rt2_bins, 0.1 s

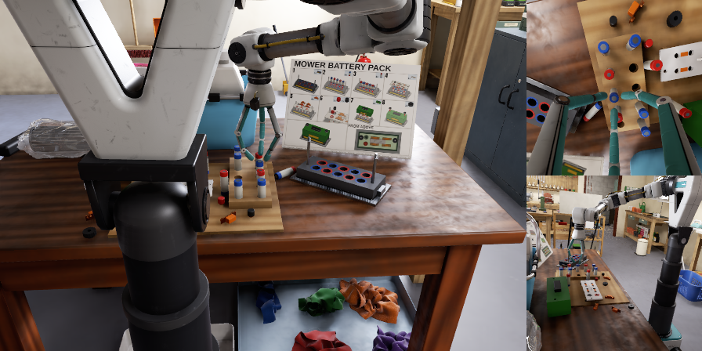R 591 -116 99, -1 0 -100, 59 81 0, 31, tips 0 -22 200, 19 11 199, -19 11 199. Base. Camera -447 -154 596, 88 2 -47, 3 -100 0

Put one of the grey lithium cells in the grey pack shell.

0 128 128 128 128 128 128 209 128 128 128 128 128 128 128 128 128 128 128 128
